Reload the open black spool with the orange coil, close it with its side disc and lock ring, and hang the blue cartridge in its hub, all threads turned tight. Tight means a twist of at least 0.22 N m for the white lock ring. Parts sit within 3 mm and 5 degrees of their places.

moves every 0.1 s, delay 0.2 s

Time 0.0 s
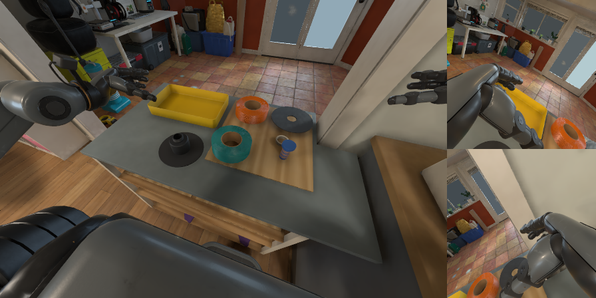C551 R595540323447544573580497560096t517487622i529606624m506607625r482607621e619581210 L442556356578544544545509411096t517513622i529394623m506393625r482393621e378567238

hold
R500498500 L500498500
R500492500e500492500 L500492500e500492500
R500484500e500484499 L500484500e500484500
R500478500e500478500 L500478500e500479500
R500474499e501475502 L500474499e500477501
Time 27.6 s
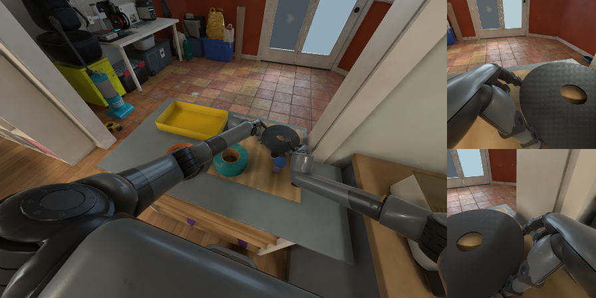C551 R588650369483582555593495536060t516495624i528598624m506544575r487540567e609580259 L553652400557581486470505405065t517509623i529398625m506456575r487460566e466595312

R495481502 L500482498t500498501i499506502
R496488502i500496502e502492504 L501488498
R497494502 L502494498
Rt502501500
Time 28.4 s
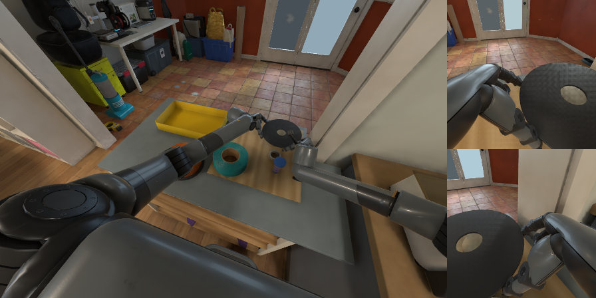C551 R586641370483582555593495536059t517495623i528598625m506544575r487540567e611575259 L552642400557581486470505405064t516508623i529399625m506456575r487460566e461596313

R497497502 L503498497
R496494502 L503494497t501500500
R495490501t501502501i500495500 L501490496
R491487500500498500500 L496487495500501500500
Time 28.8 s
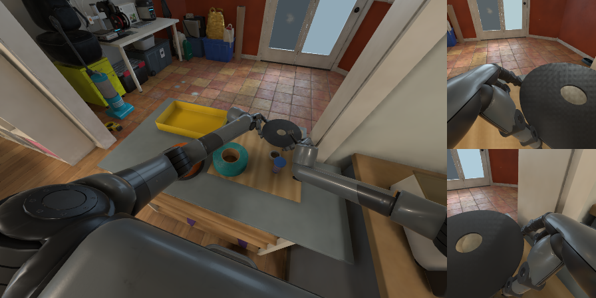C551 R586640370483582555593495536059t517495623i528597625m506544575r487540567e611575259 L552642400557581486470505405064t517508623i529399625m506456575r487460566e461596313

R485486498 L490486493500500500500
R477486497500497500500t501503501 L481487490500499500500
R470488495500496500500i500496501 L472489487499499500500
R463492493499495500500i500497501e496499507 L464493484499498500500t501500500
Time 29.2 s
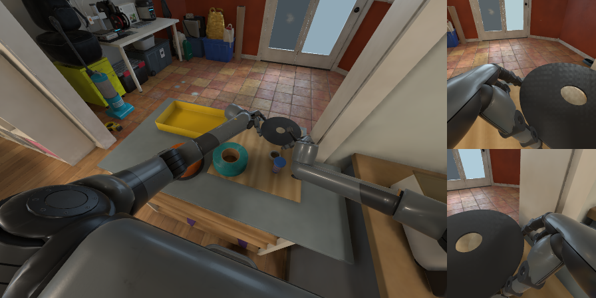C551 R583635369483582555593495537059t517495624i528596625m506544575r487540567e612574259 L548637399557581487471505404064t517508623i529399625m506456575r487460566e457597313

R458496491499495501500e494501509 L460496482499497500500
R456497491499494501500e492504509 L457499482499497501500e458510482
R456498491500494500500t501503500e490506510 L457499482499498501500
R456499491500495500500e488507511 L457499481499498501500
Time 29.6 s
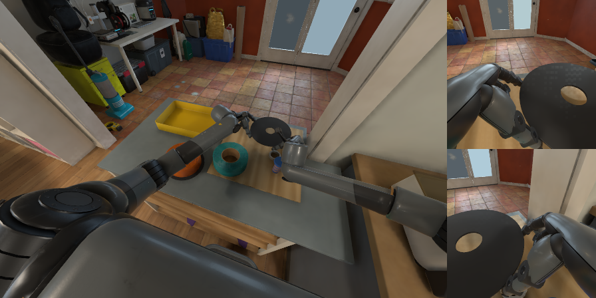C551 R568633365479582553590496542059t517495624i528598625m506544575r487540567e611574261 L532634393557581489477504403064t517508623i529399625m506456575r487460566e442604306

R455499490499495501500e487508512 L457499481499497500500
R455499490499495501500e486508512 L456499481499497500500
R455498490499494501500e485507513 L456499481499498501500
R455498491499494501500t502501501e484507513 L457499482499498501500
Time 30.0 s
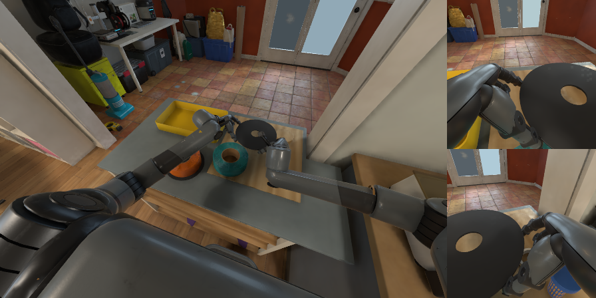C551 R550633361475583550588497548058t516496623i528598625m506544575r487540567e606577265 L513634386557582492483503401064t517508623i529399625m506456575r487460566e425606297

R455499491499494501500i500495501e482508513 L458500482499497501500
R455499490500495501500e480507514 L458500482499497501500t499500500
R455498490500495501500 L457499481499498500500
R455498491499494500500 L457499481499498500500
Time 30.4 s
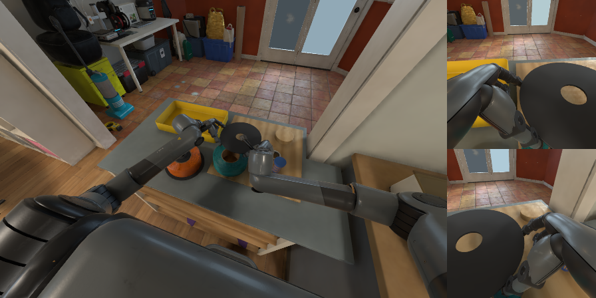C551 R532633356471583547584499554059t517495624i528598625m506544575r487540567e600580270 L493634379556582495489501401064t517508623i529399625m506456575r487460566e411606286

R455498491499494500500 L458499481499497501500
R455499491500494501500e476505513 L458499482499497501500
R456499490500495501500e475504513 L459499482499498501500
R455498490499495501500t502502500e473504513 L459500482499498501500
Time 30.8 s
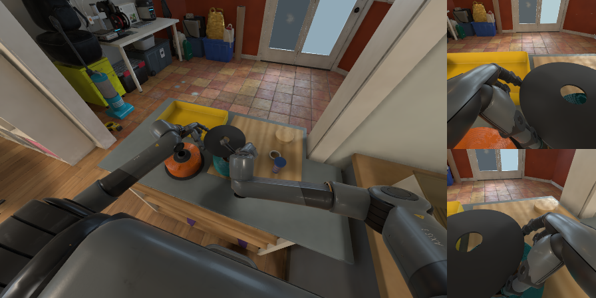C551 R514633352467583545580500560059t517495624i528597625m506544575r487540567e591584275 L474634372556583498496500400064t516509623i529399625m506456575r487460566e399602273

R455498491499494501500e472505511 L458500481499498501500
R455499491499494501500e471504510 L458499481499498500500
R455499490499494501500i499495501e470503509 L459499482499497500500
R456499490499494501500e469503508 L460500483499497501500
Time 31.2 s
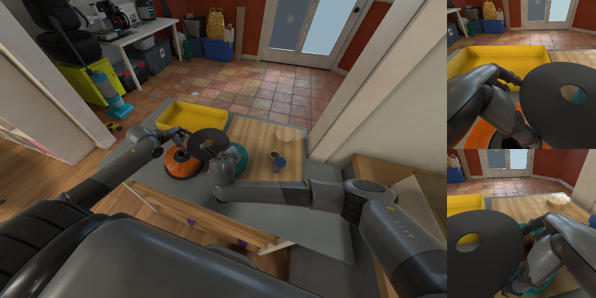C551 R496633348463583542576501565059t517495623i528597625m506544575r487540567e580586280 L454634365555583500502499400065t516509623i529399625m506456575r487460566e389594260

R457500491500495501500e469503507 L461501483499498501500
R461503492500495501500e471502505 L466503485499499501500i499507502
R467505493500495501500 L472506487499499501500
R476507495 L481508490
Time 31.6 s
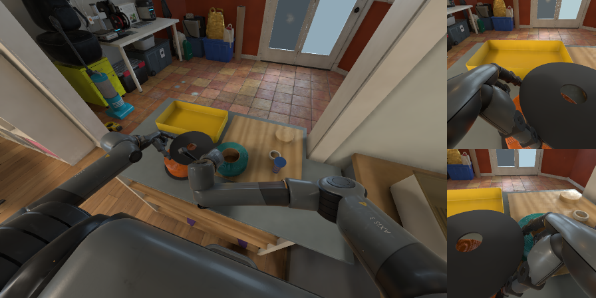C551 R479633344460583539572503569059t517495623i528597625m506544575r487540567e567587283 L436634359555584503509498400065t516508623i529398625m506456575r487460566e384586248

R483507497500497500500 L489509493500500500500i499508502
R489506499 L496507496
R494505500i499494502 L501506498
Li499508501
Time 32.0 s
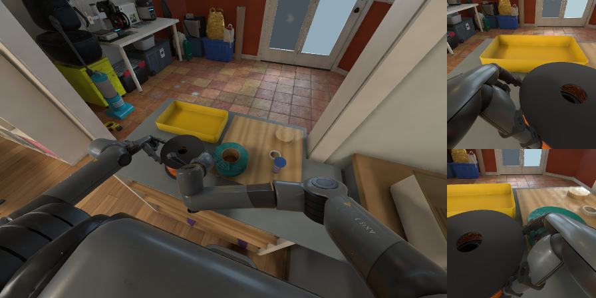C551 R471636342459583537570503571059t517495623i528597625m506544575r487540567e559589284 L427637355554584504512498401064t516509623i529399625m506456575r487460566e383583242

Rt501501501
R497500499 L504500498
Ri499494501
hold
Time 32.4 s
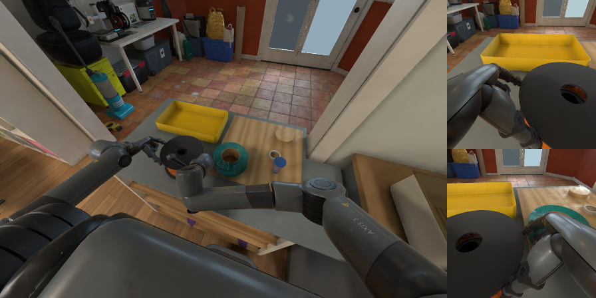C551 R470638342459583537570503571060t517495623i528597626m506544575r487540567e558589283 L427638355554584504512497401064t516509623i528400625m506456575r487460566e383583241

R496500500t502503501 L504501499
R496501500i500495500 L503502499t501500500
R495503499 L502504498i499507502
R494504499t502504501 L502506497i499506502
R494506499t502504500 L501507498
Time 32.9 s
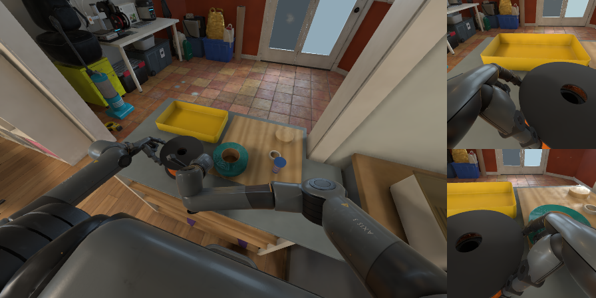C551 R470638342459583537570503571060t517494624i528597626m506544575r487540567e558590283 L426639355554584504512497401064t516508623i528400625m506456575r487460566e383583241

R495507499 L502507498
R496507500 L503508498i499508502
R497507500 L503509499
R497508500 L504509499i499508502
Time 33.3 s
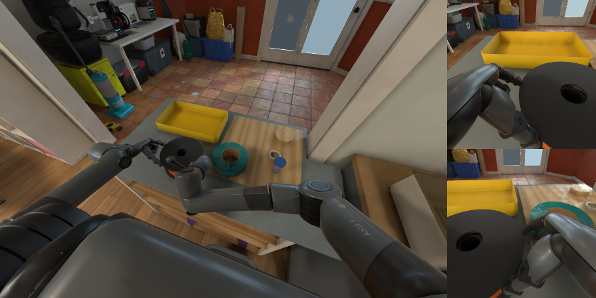C551 R469641341459583537570503571058t517496624i528597625m506544575r487540567e557591283 L426641355554584504512498401065t517509623i529398625m506456575r487460566e384584241

R497507500e498499501 L504508499
R497505500t501501501 L504506499i499508502
R497503500 L504504499
Li499508502
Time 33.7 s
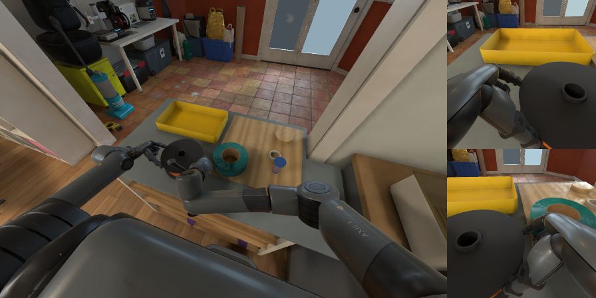C551 R469644341459583537570503571058t517496623i528597625m506544575r487540567e556591282 L425645355554584504512497401065t517509623i529399625m506456575r487460566e384585242

hold
hold
R498499500t501500500i500497501 L502501499t500502500i499506502
R500499499t501499500i500498501 L500500500
R503499499t501498500i500499502 L496499501t500503499i500504501
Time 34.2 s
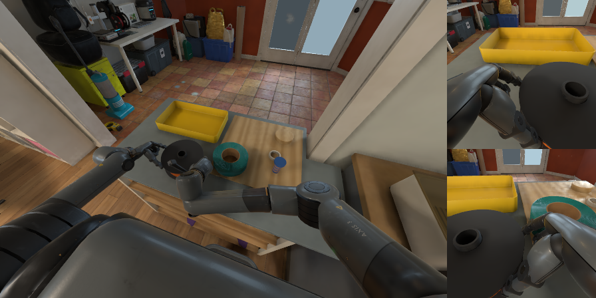C551 R469645341459583537570503571059t517495624i528597625m506544575r487540567e556591282 L425646355554584504512498401065t517509623i529399625m506456575r487460566e384585242

R505498499t501498500i500499501 L493498502i500502500
R506492499t501498500i500500501 L493493502t500501500i500498500
R506486498t499499500i500502500 L494486502i501493498
R504482499i500503499 L496480501i501491497
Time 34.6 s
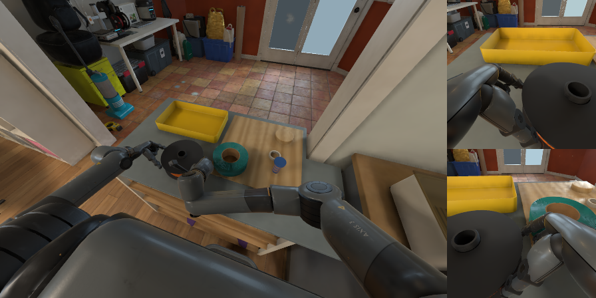C551 R470645341458583537569503572061t518493624i528597626m506544575r487540567e558591282 L424645355554584504511497401065t517512622i528405627m506456575r487460566e383584243

R502480500i500502499e504492505 L498479500
R501484500 L500484500
R500490500 L500490501
R500495500 L500495500
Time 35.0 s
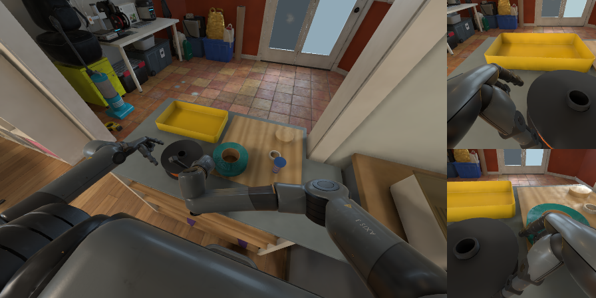C551 R472637341458583537569503572062t517492623i528597626m506544575r487540567e561589283 L422638356554584504511498401068t517512622i529397624m506456575r487460566e382580242

hold
hold
hold
hold
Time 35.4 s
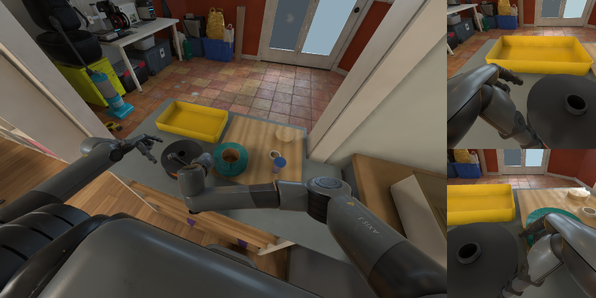C551 R472635340458583536569503572061t517492623i528596626m506544575r487540567e561589284 L422635356554584504510498401069t517512622i529396624m506456575r487460566e381579242

hold
L500499499
hold
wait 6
R500500500
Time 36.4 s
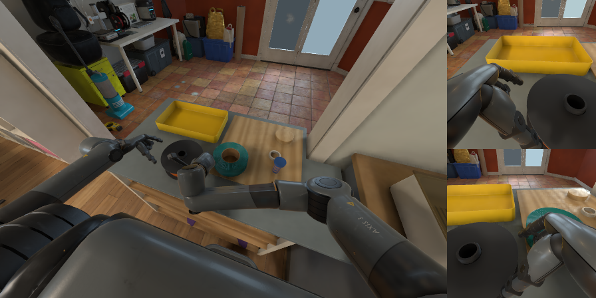C551 R472635341458583536569503572061t517492623i528596626m506544575r487540567e561589284 L422635356554584504510498401069t517512622i529396624m506456575r487460566e381579242

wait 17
B497500506
B492500520
B485499538
R497498497500500500500 L498499497 B479499554
L497499497 B474498563
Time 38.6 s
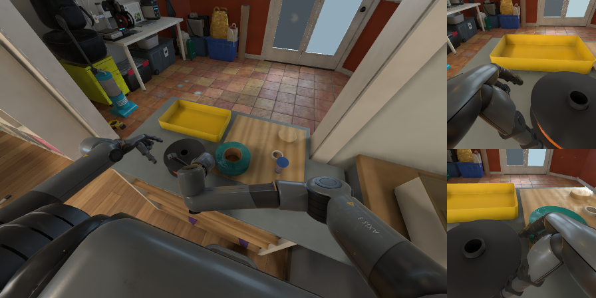C551 R472635340458583536569503572061t517492623i528596626m506544575r487540567e561588283 L421635355554584503510497401069t517512622i529396624m506456575r487460566e381579243

R498499498 L498499498 B472498569
B471498570
L501499499 B472498567
B474498560
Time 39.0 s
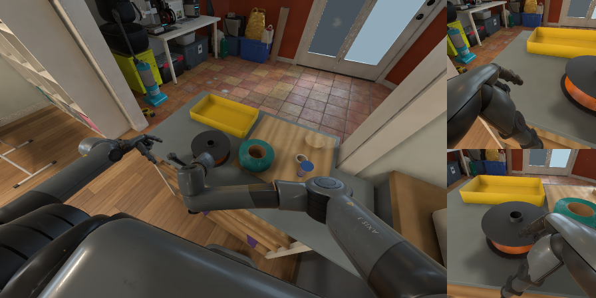C551 R472635340458583536569503572061t517492623i528596626m506544575r487540567e563589284 L421635356554584504510497401069t517512622i529396624m506456575r487460566e383579246

L501500500 B479499549
B485499534
R503501502 B492500518
L503500503
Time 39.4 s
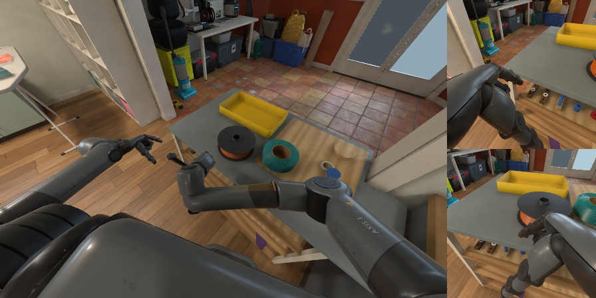C551 R472635341458583536569503572061t517492623i528596626m506544575r487540567e562589285 L422635356554584504510498401069t517512622i529396624m506456575r487460566e383579245

R503501502 L503500503
hold
hold
hold
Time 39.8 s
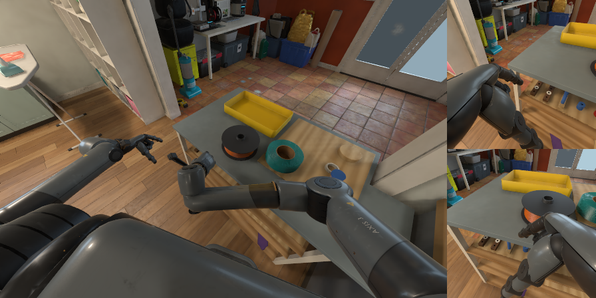C551 R472635340458583536569503572061t517492623i528596626m506544575r487540567e561589283 L422635356554584504510498401069t517512622i529396624m506456575r487460566e381579241

L500500499
hold
hold
hold
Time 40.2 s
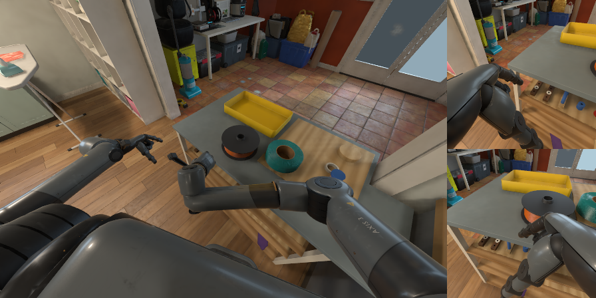C551 R472635341458583536569503572061t517492623i528596626m506544575r487540567e561589284 L422635356554584504510498401069t517512622i529396624m506456575r487460566e381579242

hold
hold
hold
hold
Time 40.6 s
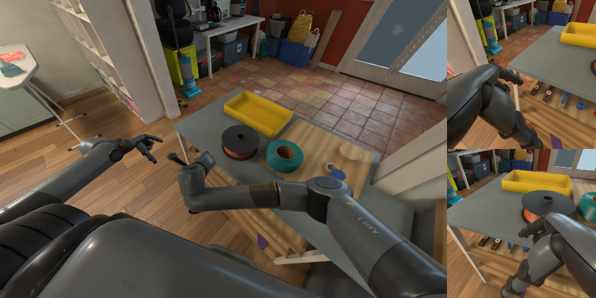C551 R472635341458583536569503572061t517492623i528596626m506544575r487540567e561589284 L422635356554584504510498401069t517512622i529396624m506456575r487460566e381579242

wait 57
Ri501505498m500500501
Rt500499499i501507498m500502513
Rt500497499i501509498m500512534
Rt500496498i501509497m500542546
Rt500496499m500555536
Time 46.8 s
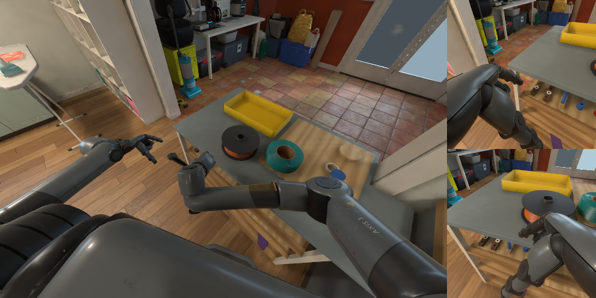C551 R472635340458583536569503572062t517492623i528597626m506544578r487540567e561589284 L422635356554584504510498401069t517512622i529396624m506456575r487460566e381579242

Rm500551517
Rm500527502
Rm500513499
hold
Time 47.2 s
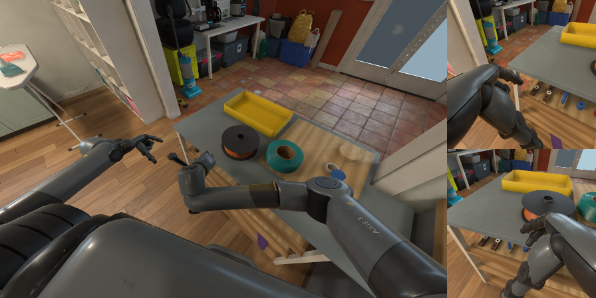C551 R472635340458583536569503572096t517487622i529606623m506594625r487540567e561589284 L422635356554584504510498401069t517512622i529396624m506456575r487460566e381579242

R501499500t500502501i500498501m500501500 L501500500t500498501i500502501
R502496500m500498500 L505501503500501500500
R506493500499501500500t500503501i500497501m500497500 L511502507500503500500t500496501i500504501
R515491501498503499500 L519502513500505499500
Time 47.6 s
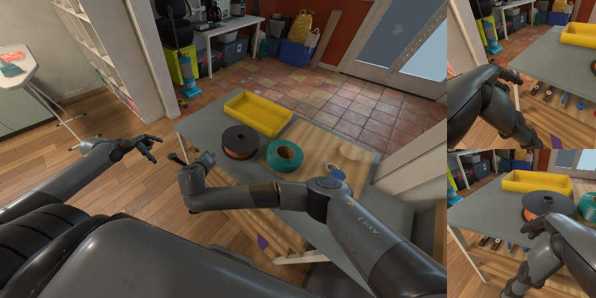C551 R472635341458583536569503572096t517487622i529606623m506607624r487540567e561589284 L422635356554584504510498401069t517512622i529396624m506456575r487460566e381579242

R526491502498504499500t500502501i500498501m500498501 L527503517499507499500t500496501i500504500
R538494502496506498500t500504501i500497501m500497501e526497497 L532505521499508499500t500496501i500504501
R548498502495508498500t500502500i500498500m500498500e531496494 L535505523499509499500t500487503i499513502m500500498r500500498
R552500502495509498500t500504501i500498501m500498500e533497491 L536504523499509499500t500498500i500502500m500500501r500500501
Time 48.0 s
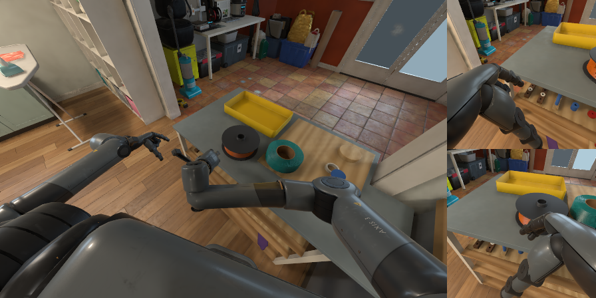C551 R478631341460584536572504570096t517490623i529603624m506604624r487540567e566588283 L430636361555583499503497400063t517508623i528401625m506456575r487460566e382581250

R554501502494509497500t500509502i500496501m500496500r500500498e533498488 L536504523500509499500i500501499m500500501r500500501
R554502502494508497500t500501501i500499500m500499500r500499500e533497487 L535505523500508499500t500503498m500500501r500500501
R554502502494509497500t500506502i500496501m500496501r500500498e532495486 L535505523499508499500t500500499i500501499
R554502502494509497500t500496499i500501499m500500499r500500501e530495485 L535505523499509499500t500497500i500502500
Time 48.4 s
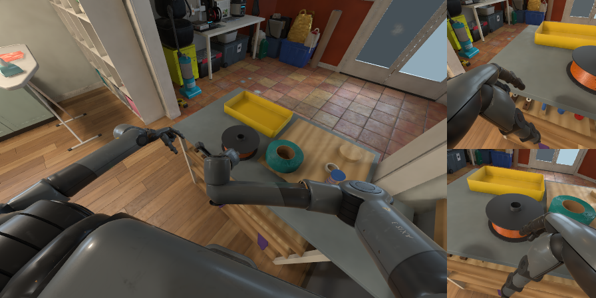C551 R500631341467588534580507560089t517494624i528600625m506601625r487540566e580587280 L445639370556582490489495401053t517502625i528407626m506456575r487460567e384585267

R554501502494509497500t501500500m500498500e529493485 L535505524500509498500t500493501i499508501m500500499r500500499
R555501502494509497500t500511502i500494501m500492500r500500499e527492484 L535505523500508498500t500479501i498521500m500500497r500500497
R555501502494509497500t500500499i500500499m500499500r500500501e525492484 L535505523499508499500t500497500i500504500m500501500r500500501
R554502502495509498500t500504500i500498500m500497500r500500499e524490484 L535505523499509499500t500501499m500500501r500500501
